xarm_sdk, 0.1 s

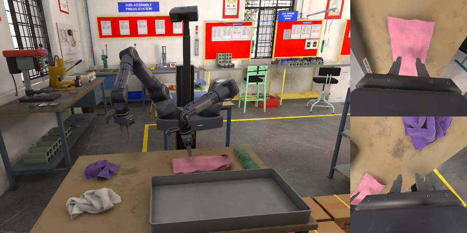R 441 -391 191, -9 7 -99, -64 -76 0, 35. L 493 -60 94, -8 17 -98, -100 -2 7, 40. Base. Camera 1583 -213 665, -95 7 -32, 8 100 -3
right.set_servo_cartesian([441.0, -390.7, 190.9, 179.8, 6.8, -40.1])
right.set_gripper_position(270)
left.set_servo_cartesian([492.7, -60.3, 94.3, 175.7, 9.6, -89.4])
left.set_gripper_position(308)
base.move(0.0, 0.0, 0.0)

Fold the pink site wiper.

right.set_servo_cartesian([420.5, -415.3, 199.3, 180.2, 3.7, -32.7])
left.set_servo_cartesian([487.5, -98.4, 82.6, 178.0, 10.6, -89.6])
base.move(0.1, -0.1, 0.0)
